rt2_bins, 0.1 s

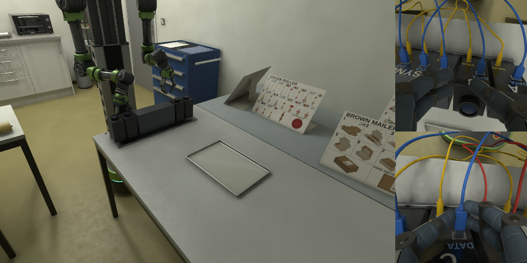R 405 -110 824, 0 12 -99, -28 95 12, 8, tips 0 -14 145, 12 11 147, -12 11 147. L 371 206 912, 19 -13 -97, -7 99 -14, 21, tips 0 20 145, 12 -18 146, -12 -18 146. Base. Camera 1684 -465 1479, -70 49 -51, 56 83 3

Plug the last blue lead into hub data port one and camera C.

0 129 128 128 128 128 128 255 128 128 128 128 128 128 128 128 128 128 128 128 128 128 128 212 128 128 128 128 128 128 128 128 128 128 128 128
